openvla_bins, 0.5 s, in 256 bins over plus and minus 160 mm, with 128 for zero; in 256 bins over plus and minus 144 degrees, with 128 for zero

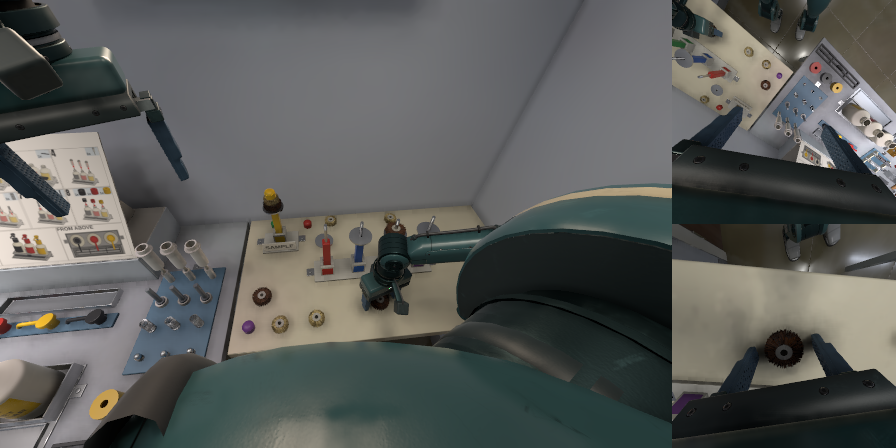R 115 198 646, 0 68 73, -92 29 -27, 74. L -242 -45 279, 0 68 73, -85 38 -35, 110. Base. Head -31 47. Camera 622, 0 -68 -73

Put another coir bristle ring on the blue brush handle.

128 128 128 128 128 128 84 128 128 128 128 128 128 255 128 128 128 128 128
